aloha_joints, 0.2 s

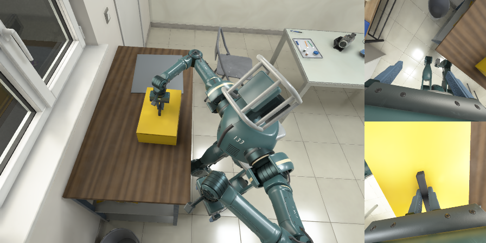R joints 77 92 -74 123 -88 92 -33, 329 -400 134, 1 -1 -100, 90 -43 1, 16. L joints 134 56 -101 115 -57 103 -120, 349 230 323, 0 0 -100, 0 -100 0, 110. Torso joints 349. Base. Camera 526 363 1107, -24 -52 -82, -93 36 4
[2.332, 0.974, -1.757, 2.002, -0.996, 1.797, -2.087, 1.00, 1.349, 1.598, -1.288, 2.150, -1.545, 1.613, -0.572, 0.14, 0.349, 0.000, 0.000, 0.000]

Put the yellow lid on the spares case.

[2.332, 0.976, -1.757, 2.003, -0.996, 1.797, -2.087, 1.00, 1.337, 1.598, -1.295, 2.151, -1.554, 1.598, -0.572, 0.00, 0.349, 0.000, 0.000, 0.000]
